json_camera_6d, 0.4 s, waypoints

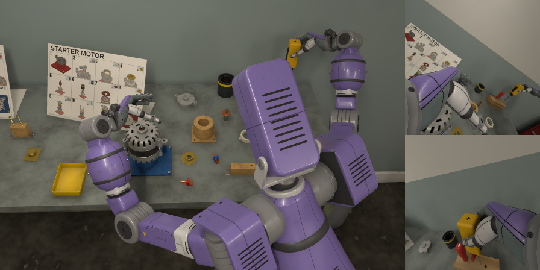R 357 -323 1487, -73 47 50, -5 -76 65, 35, tips 20 26 127, 21 77 127, 3 75 128, -13 73 123. L -158 -85 1225, 87 7 48, 31 68 -66, 96, tips 15 12 123, 21 -106 124, 4 -106 125, -13 -107 122. Base. Camera 1151, 2 -68 -73
{"right": {"position": [0.357, -0.323, 1.487], "rotation": [-0.684, -0.453, -0.572, -0.046, -0.755, 0.654], "gripper": 0.035, "thumb": [0.020, 0.026, 0.127], "index": [0.021, 0.077, 0.127], "middle": [0.003, 0.075, 0.128], "ring": [-0.013, 0.073, 0.123]}, "left": {"position": [-0.158, -0.085, 1.225], "rotation": [0.378, -0.726, -0.575, 0.308, 0.684, -0.661], "gripper": 0.096, "thumb": [0.015, 0.012, 0.123], "index": [0.021, -0.106, 0.124], "middle": [0.004, -0.106, 0.125], "ring": [-0.013, -0.107, 0.122]}, "base": [0.000, 0.000, 0.000]}

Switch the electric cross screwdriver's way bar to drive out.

{"right": {"position": [0.280, -0.303, 1.433], "rotation": [-0.683, -0.435, -0.587, -0.078, -0.755, 0.651], "gripper": 0.020, "thumb": [0.019, 0.067, 0.111], "index": [0.021, 0.062, 0.124], "middle": [0.004, 0.062, 0.124], "ring": [-0.012, 0.061, 0.121]}, "left": {"position": [-0.153, -0.133, 1.266], "rotation": [0.276, -0.693, -0.666, 0.210, 0.719, -0.662], "gripper": 0.096, "thumb": [0.015, 0.012, 0.123], "index": [0.021, -0.106, 0.124], "middle": [0.004, -0.106, 0.125], "ring": [-0.013, -0.107, 0.122]}, "base": [0.000, 0.000, 0.000]}
